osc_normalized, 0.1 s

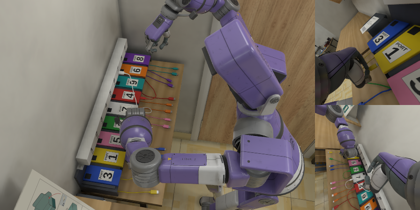R 398 -225 1263, -1 0 -100, 70 71 -1, 4, tips 18 33 107, 18 61 108, 6 44 74, -10 40 66. L 441 87 914, -10 -3 -99, 2 -100 3, 0, tips 18 -37 106, 19 -52 107, 7 -45 63, -11 -43 56. Base. Camera 256 595 2078, 10 -57 -82, -98 -17 0

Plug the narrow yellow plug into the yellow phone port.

[0.000, 0.000, 0.000, 0.000, 0.000, 0.000, 0.91, 0.000, 0.000, 0.000, 0.000, 0.000, 0.000, 0.000, 0.000, 0.000, 0.000, 0.000, 0.000, 0.008, -0.004, 0.005, 0.000, 0.000, 0.000, 0.99, 0.000, 0.000, 0.000, 0.000, 0.000, 0.000, 0.000, 0.000, 0.000, 0.000, 0.000, 0.000, 0.000, 0.000, 0.000]
